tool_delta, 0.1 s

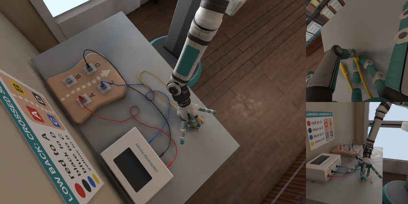R 297 782 116, 50 64 -58, -42 77 49, 8, tips 0 -17 145, 113 -37 129, 7 7 147, -6 7 147, -113 -37 129. Base. Camera 804, 11 95 28, 99 -11 0

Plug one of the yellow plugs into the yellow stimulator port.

R500500500500500500492t500498501i501500500m497499499r502498499l500500500 B500500500
